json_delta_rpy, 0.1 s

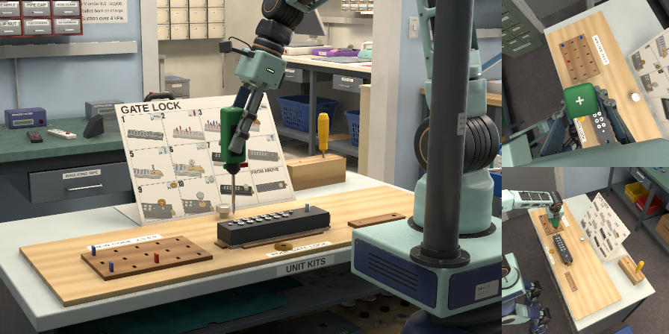R 418 220 1114, 4 40 -92, 99 -11 -1, 41. Base. Camera -841 912 1395, 84 -49 -23, -50 -86 0

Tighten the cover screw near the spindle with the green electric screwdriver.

{"arm": {"position": {"x": 0.2, "y": -18.5, "z": 0.4}, "rotation": {"roll": -0.2, "pitch": 0.0, "yaw": -0.8}, "grip": 0.23}}
